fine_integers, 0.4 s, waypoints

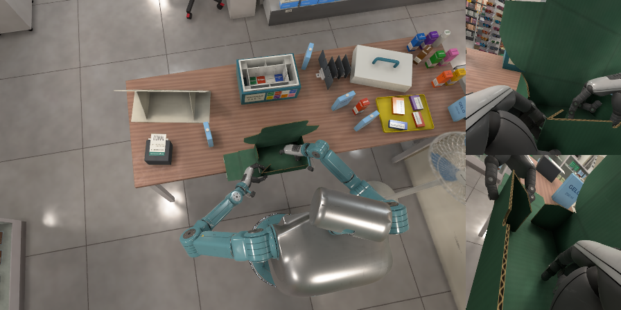R 461 -39 796, 1 1 -100, 56 83 2, 49, tips 15 1 124, 15 86 126, 6 44 72. L 393 106 818, 4 -87 -49, -100 -1 -6, 25, tips 15 -28 123, 21 -67 125, 4 -68 125. Base. Camera 71 331 2278, 29 -6 -96, -19 -98 0
46067,-3884,79650,9103,29996,245,4912,1496,56,12369,1541,8570,12550,605,4366,7230,39299,10567,81772,15693,-16118,9828,2456,1515,-2786,12350,2090,-6675,12477,383,-6810,12471,0,0,0

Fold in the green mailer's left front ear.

45869,-4252,77665,9190,30066,-27,4536,1520,541,12492,1500,8797,12573,607,4367,7243,39240,9385,81587,15053,-16516,9670,1483,1511,-3312,12296,2086,-6146,12429,384,-6458,12479,1,-1,0
